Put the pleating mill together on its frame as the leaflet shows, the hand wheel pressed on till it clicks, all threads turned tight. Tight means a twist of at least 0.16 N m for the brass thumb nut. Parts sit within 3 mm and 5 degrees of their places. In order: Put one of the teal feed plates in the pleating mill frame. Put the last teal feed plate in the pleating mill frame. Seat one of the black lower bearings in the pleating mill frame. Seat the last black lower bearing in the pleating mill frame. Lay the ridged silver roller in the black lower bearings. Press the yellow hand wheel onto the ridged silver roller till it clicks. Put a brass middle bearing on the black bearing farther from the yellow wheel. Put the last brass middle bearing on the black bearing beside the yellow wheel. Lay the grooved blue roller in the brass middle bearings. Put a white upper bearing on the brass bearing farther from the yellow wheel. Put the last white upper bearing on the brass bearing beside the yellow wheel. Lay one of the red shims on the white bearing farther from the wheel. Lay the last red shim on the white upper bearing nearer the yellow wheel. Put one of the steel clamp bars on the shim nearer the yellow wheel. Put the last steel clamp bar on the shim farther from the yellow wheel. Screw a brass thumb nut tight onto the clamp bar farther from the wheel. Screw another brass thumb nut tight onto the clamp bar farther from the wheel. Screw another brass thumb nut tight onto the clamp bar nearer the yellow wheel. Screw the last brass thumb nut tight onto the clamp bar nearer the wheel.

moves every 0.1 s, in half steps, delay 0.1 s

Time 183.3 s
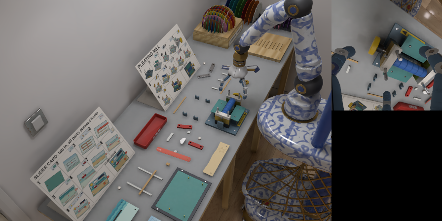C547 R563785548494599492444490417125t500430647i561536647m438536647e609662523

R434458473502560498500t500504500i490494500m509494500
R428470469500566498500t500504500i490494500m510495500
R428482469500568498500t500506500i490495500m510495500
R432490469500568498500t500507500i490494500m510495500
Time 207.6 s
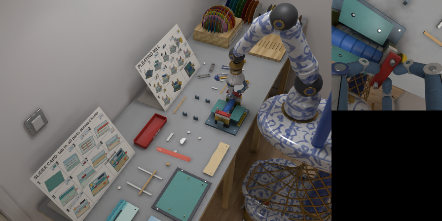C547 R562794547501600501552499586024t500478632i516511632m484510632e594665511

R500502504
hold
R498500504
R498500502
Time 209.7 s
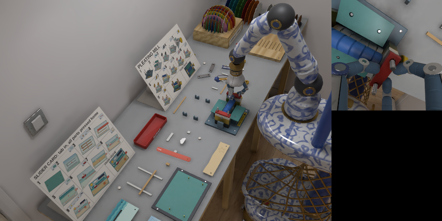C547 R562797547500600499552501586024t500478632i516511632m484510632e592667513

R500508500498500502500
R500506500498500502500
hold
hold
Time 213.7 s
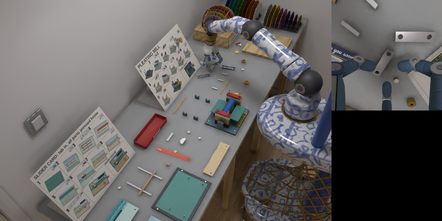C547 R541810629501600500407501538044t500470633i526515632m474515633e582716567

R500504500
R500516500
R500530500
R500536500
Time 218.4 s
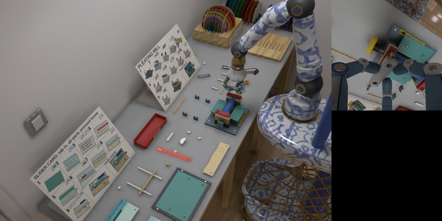C547 R563787544499600500447500415025t500478632i517510631m484510631e610661521

hold
hold
R500500498501500512500
R500500496503502522500
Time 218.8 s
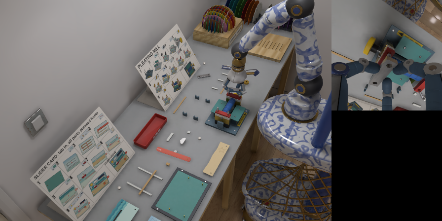C547 R563787543499600499447499415025t500478632i517510631m483510631e610662521

R502500498502502528500
R500500500502502526500
R500500502503502516500
hold
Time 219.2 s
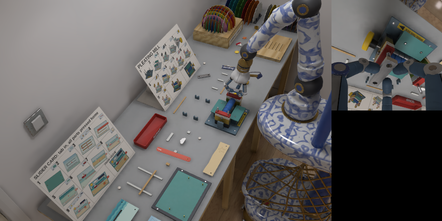C547 R562787543481598501447491416025t500478632i517510631m484510631e616660518

hold
hold
hold
R504502500498500502500
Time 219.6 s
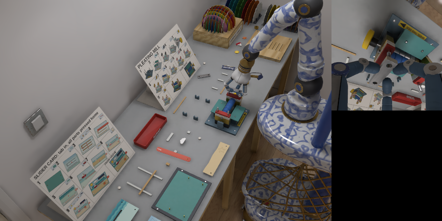C547 R562787543479598502447490416025t500478632i517510631m484510631e616660518

R506506500496498502500
R504508500
R500510500
R500510500
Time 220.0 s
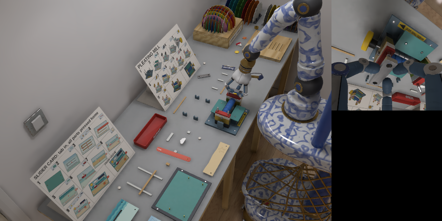C547 R563789543478598500448488415025t500478632i517510631m484510631e616660520

R500510500
R500510500
R500510498
R502510500
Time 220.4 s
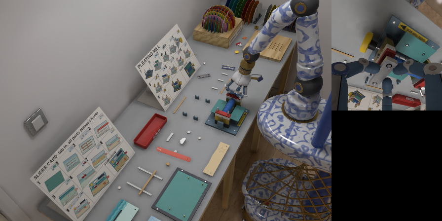C547 R563791543478598500448488415025t500478632i517510631m484510631e615661522

R502510500m500497499
R502510500
R500510500
R500510500
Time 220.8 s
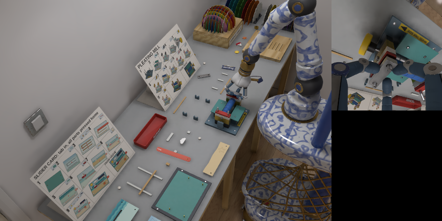C547 R563794543478598500448489415024t500478632i516510631m484510631e613662524

R500496500
R500494500
hold
Ri501497500
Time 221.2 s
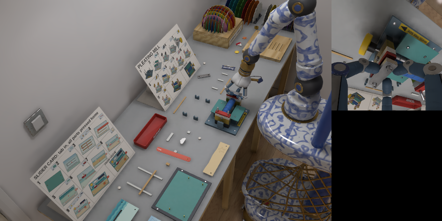C547 R563793543478598500448489415024t500478632i516510631m483510631e613662524

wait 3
R498500500
hold
R500500498
R502500496
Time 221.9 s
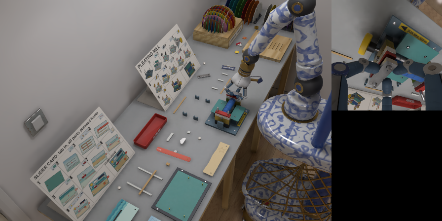C547 R563794543478598500448489415025t500478632i516510631m483510631e613662525

R502500498
R504500500
hold
R504500502
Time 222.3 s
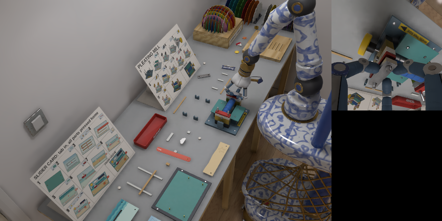C547 R563794543478598500448489415025t500478632i517510632m483510631e613662525

R502502502
R500500502t500506498i499497499m502496499
hold
R498500502t500504498
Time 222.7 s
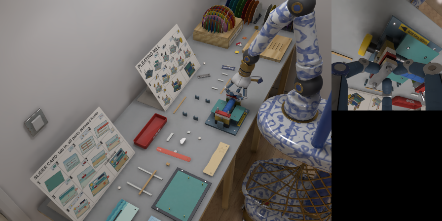C547 R563794543478598500448489415025t500478632i516510631m483511631e613662525

R500500500
R500500498
hold
hold
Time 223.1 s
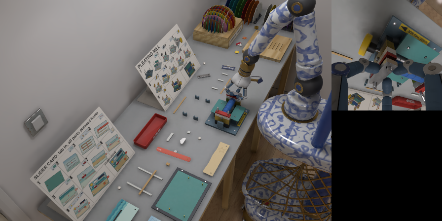C547 R563794543478598500448489415024t500478633i516510631m483510632e613662525

hold
R502500500500500502500
R502504500502500506500
R500506500504500506500
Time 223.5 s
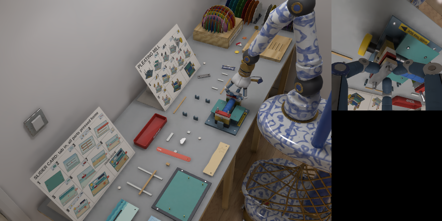C547 R563794543478597500448488415024t500478633i516510631m483510632e613662525

R500506500502500506500
R500504500502500504500
hold
hold
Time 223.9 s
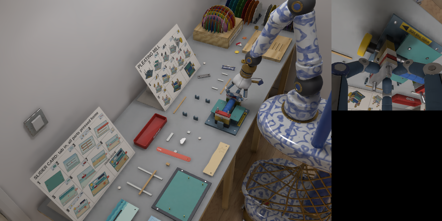C547 R563796543474596502448488415024t500478633i516510631m484510632e614663527

hold
Rt500504498
Rt500501500i500499500m500499500
Rt500499500i501500500m499500500
Rt500499500i501501500m499501500
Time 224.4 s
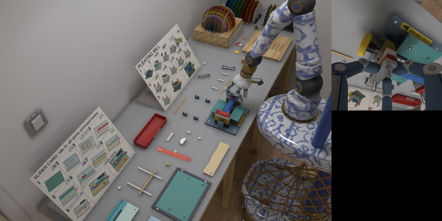C547 R563796543474596502448488415025t500478633i516510632m484510632e614663527

Rt500498500i502501500m498501500
Rt500498500i502501500m497502500
Rt500495500i505502500m495503500
Ri506503500m494503500
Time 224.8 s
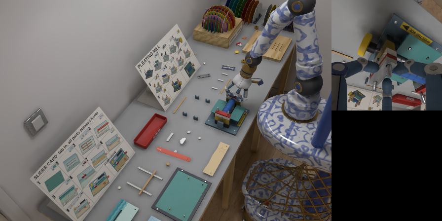C547 R563795543474596502448488415029t500475633i518512632m482511632e614662527

Ri506502500m495502500
hold
Ri502501501
hold
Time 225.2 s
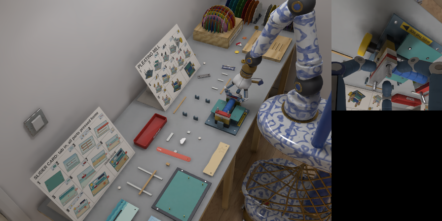C547 R563795543474596502448488415041t500471633i525514632m476514632e614662527

hold
R500474500t500499499i501501500m499501500
R500448500
R500436500t500499500i501500500
R500442502
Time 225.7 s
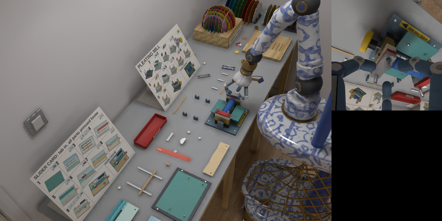C547 R563790543474596502448488415043t500470632i526515633m475515632e617660522

R498464502
hold
R500498500
hold
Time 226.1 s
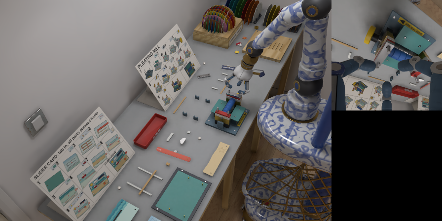C547 R563782543474596502448488415044t500470633i526515633m474515632e621658512

hold
B501499500
B505493500
R500500502 B512482500
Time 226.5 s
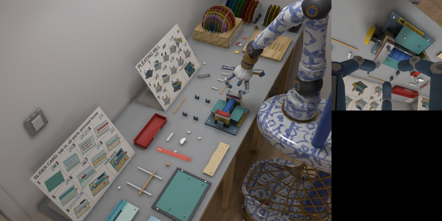C547 R563782543473596502449488415044t500470633i526515633m474515632e621658512

B520470500
B527461500
B531455500
B532452500
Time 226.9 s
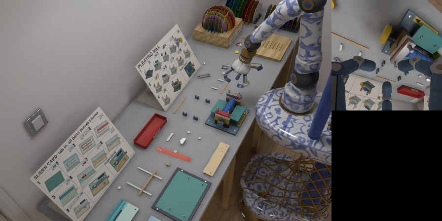C547 R562782557473596502448488415044t500470633i526515633m474515632e621658526

B530454500
B526461500
B520470500
B513482500
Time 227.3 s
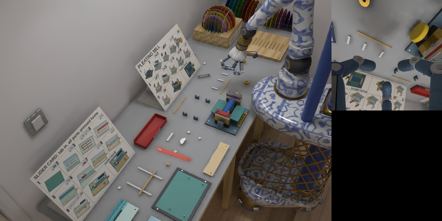C547 R562782580473596502449487415044t500470633i526515633m474515632e621658549

hold
hold
hold
hold
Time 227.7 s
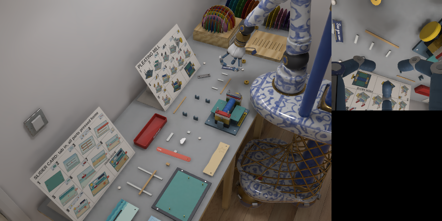C547 R562782585474596502449488415044t500470633i526515633m474515632e620658555

hold
hold
hold
hold
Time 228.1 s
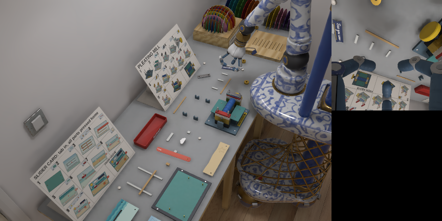C547 R562782586473596502449488415044t500470633i526515633m474515632e620658555

R479510517500492498500
R456520535500482494500
R432534552499468488500
R420544561501458484500
